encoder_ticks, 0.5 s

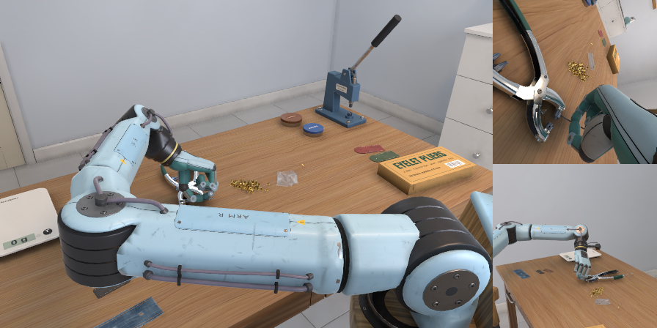R joints -18 85 -87 95 43 85 54, 660 -357 18, -27 28 -92, -71 -70 0, 0, tips 17 40 106, 19 51 108, 6 45 64, -10 42 58, -22 41 52. Torso joints 488. Camera 395 399 581, 18 -85 -50, -98 -21 0
1845,3015,1056,3128,2532,3016,2665,0,17,40,106,19,51,108,6,45,64,-10,42,58,-22,41,52,488

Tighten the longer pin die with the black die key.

1848,3010,1054,3121,2526,3021,2664,0,18,42,106,20,47,105,6,45,64,-10,42,57,-21,40,53,488
